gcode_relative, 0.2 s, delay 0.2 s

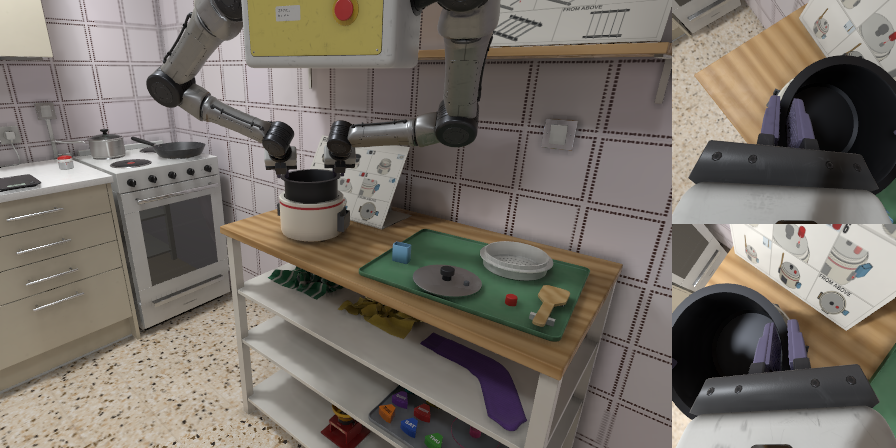R 409 171 1065, 63 33 -71, 47 -88 0, 13. L 321 327 1063, 62 33 -71, 47 -88 0, 13. Base. Camera -799 -370 1372, 85 39 -35, 41 -91 0

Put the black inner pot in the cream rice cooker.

T1 G91 G1 X-0.2 Y0.2 Z-19.0 A0.0 B0.0 C0.0 S0.1
T2 G91 G1 X-0.3 Y0.1 Z-18.5 A0.0 B0.0 C0.0 S0.1
